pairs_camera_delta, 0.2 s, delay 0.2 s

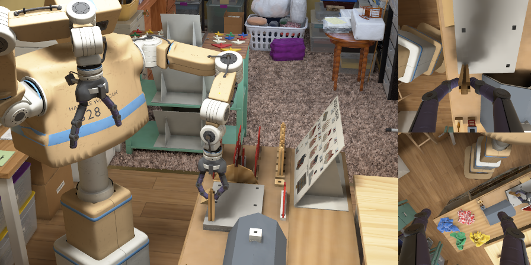R -257 -2 1413, 1 89 46, 63 -37 68, 126, tips 0 -74 146, 0 74 147. L 41 208 1865, -1 89 45, 99 8 -14, 14, tips 0 15 145, 0 -15 146. Base. Camera 1181, -1 -89 -46

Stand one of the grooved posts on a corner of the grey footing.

R: position x=+0 y=+0 z=+0 rotation rx=+0.0 ry=+0.0 rz=+0.0 | L: position x=+0 y=+6 z=+3 rotation rx=-0.1 ry=+0.0 rz=+0.0 grip=-14 thumb thumb_x=+0 thumb_y=-11 thumb_z=-4 index index_x=+0 index_y=+14 index_z=-6 | base forward=+0 left=+0 turn_left=+0.0
